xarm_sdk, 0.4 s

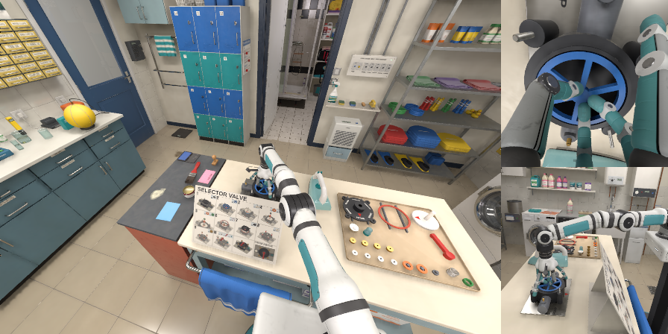R 741 315 78, -4 -2 -100, 76 -65 -2, 16, tips 0 -16 143, 96 -31 142, 7 12 144, -11 15 144, -90 -29 145. Base. Head 15 41. Camera 25 211 860, 72 19 -66, 26 -97 0
arm.set_servo_cartesian([740.7, 314.8, 77.7, -178.8, 2.2, 49.6])
arm.set_gripper_position(85)
arm.move_thumb(0.0, -15.8, 143.5)
arm.move_index(96.1, -31.1, 142.3)
arm.move_middle(6.5, 11.6, 143.9)
arm.move_ring(-11.2, 14.8, 144.5)
arm.move_little(-90.0, -28.9, 145.0)
base.move(0.0, 0.0, 0.0)
head.move(15.1, 41.4)

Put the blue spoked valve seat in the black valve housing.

arm.set_servo_cartesian([741.1, 314.7, 60.0, -178.8, 2.2, 49.6])
arm.set_gripper_position(3)
arm.move_thumb(0.0, 2.2, 131.7)
arm.move_index(96.1, -31.0, 142.4)
arm.move_middle(-2.1, -2.6, 133.4)
arm.move_ring(-0.8, 0.8, 134.2)
arm.move_little(-89.9, -28.8, 145.1)
